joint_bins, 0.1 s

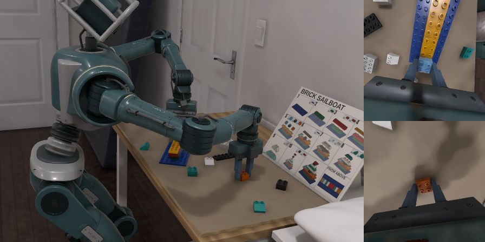R joints 78 49 -84 92 -98 87 -64, 498 -257 29, 0 1 -100, 95 30 0, 35. L joints 106 20 -108 114 -81 72 -24, 359 30 81, 1 -1 -100, -91 41 -1, 33. Torso joints 323. Base. Camera -65 -1416 650, 27 91 -33, 96 -27 5

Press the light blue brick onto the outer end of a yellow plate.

128 128 128 128 128 128 128 49 128 128 128 128 128 128 128 106 128 128 128 128
